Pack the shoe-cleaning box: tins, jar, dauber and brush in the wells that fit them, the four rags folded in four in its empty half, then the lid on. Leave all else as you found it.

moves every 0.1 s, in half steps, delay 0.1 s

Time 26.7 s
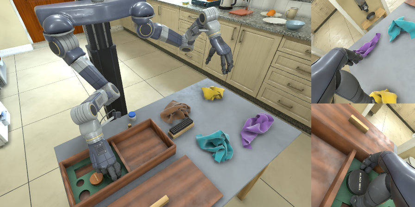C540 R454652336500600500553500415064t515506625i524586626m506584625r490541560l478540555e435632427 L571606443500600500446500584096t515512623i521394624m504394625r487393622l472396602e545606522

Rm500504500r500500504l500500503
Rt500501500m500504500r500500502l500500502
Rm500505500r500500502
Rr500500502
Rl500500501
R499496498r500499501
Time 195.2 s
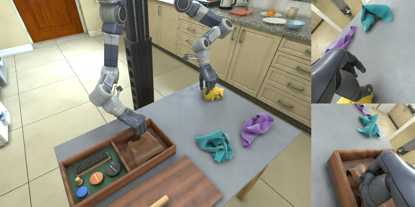C540 R478649378509600498598491484000t521544581i517547624m506543574r490540567l478539560e434619452 L562641443500600500462500592017t515476624i515431626m507457574r490460566l479461559e601588530

R502504499499472503500
R501504502501472502500
R501504502501472502500
R500504500499472503500
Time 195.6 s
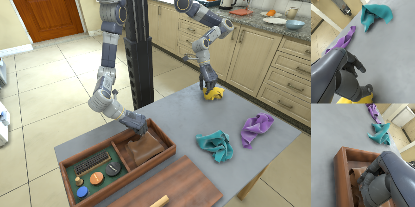C540 R478650378508600500600492504000t521544581i517547624m506543574r490540567l478539560e432617447 L562641442500600500462500592017t515476624i515431626m507457574r490460566l479461559e601588530

R500506500501472504500
R501506502501474504500
R501508502500484500500
R499510503500494500500
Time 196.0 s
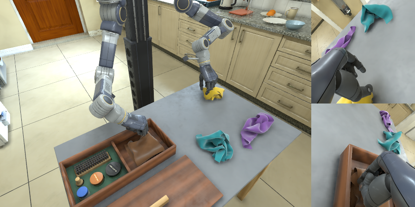C540 R478651378505600502597495524000t521544581i517547624m506543574r490540567l478539560e431613440 L562641442500600500462500592017t515476624i515431626m507457574r490460566l479461559e601588530

R499510503
R499510503
R501510504
R501510504
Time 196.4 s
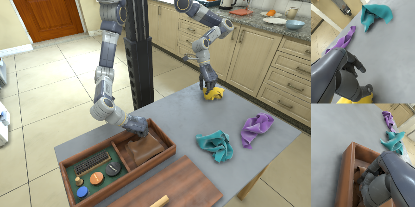C540 R478654378505600502597495525000t521544581i517547624m506543574r490540567l478539560e432613440 L562641443500600500462500592017t515476624i515431626m507457574r490460566l479461559e601588530

R499510503
R499510503
hold
R501500502
